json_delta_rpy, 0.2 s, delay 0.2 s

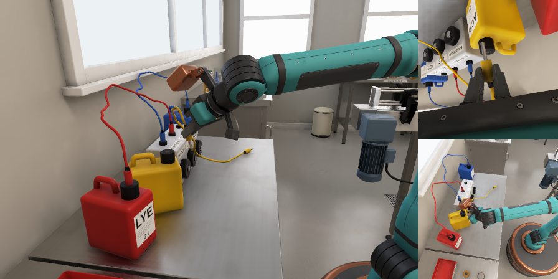R 620 293 262, 74 -7 -67, 9 100 -1, 16. Camera 180 866 497, 52 -79 -34, -84 -54 -2

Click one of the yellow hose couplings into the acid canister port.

{"arm": {"position": {"x": 29.2, "y": -3.7, "z": -4.8}, "rotation": {"roll": 0.1, "pitch": -4.8, "yaw": 3.6}, "grip": 0.00}}
